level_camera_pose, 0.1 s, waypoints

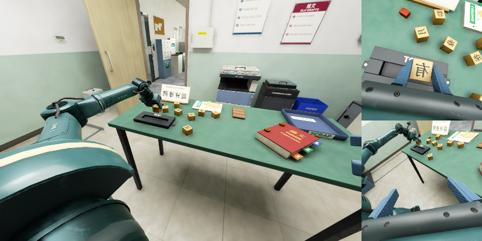R 302 151 140, -58 46 67, 79 12 60, 110. L -151 332 696, 21 78 58, 95 -1 -32, 42. Base. Camera 444, 0 53 85, 100 0 0
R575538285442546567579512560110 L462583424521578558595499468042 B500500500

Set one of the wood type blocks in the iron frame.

L453585425519578559595499470032
